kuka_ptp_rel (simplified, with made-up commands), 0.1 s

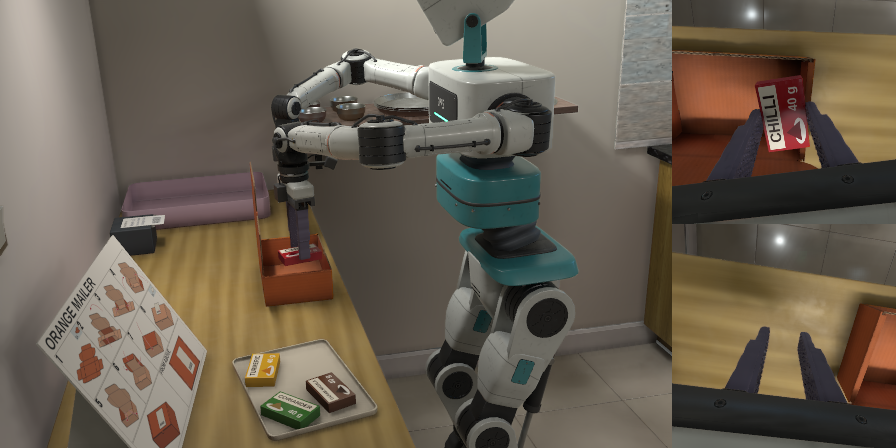R joints 103 54 -112 100 96 -79 45, 467 -294 920, -1 -1 -100, 1 100 -1, 36. L joints 93 14 -98 81 94 -83 76, 493 34 918, -1 0 -100, -18 98 1, 53. Torso joints 377. Base. Camera 657 1623 1554, -15 -93 -34, -98 17 -5

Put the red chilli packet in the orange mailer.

R: PTP_REL {A1 0.05, A2 -0.03, A3 0.03, A4 -0.05, A5 0.07, A6 -0.08, A7 -0.03}
L: PTP_REL {A1 0.07, A2 -4.27, A3 -0.22, A4 -4.16, A5 0.77, A6 0.09, A7 -1.48}
L: GRIP(50.7)
